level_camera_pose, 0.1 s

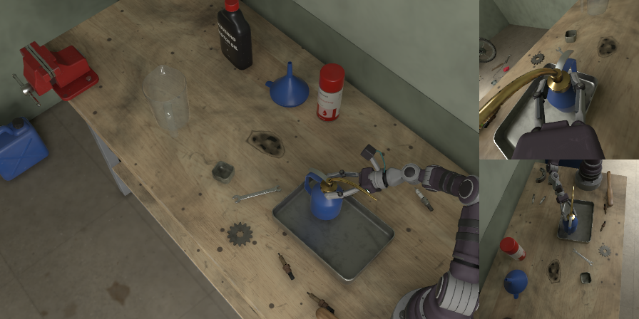R 145 1157 656, -87 46 14, 16 -1 99, 39. Camera 1278, -5 84 54, 100 6 0
R536789414413546514516499599039

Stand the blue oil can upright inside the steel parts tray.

R537792414413546514515499599066
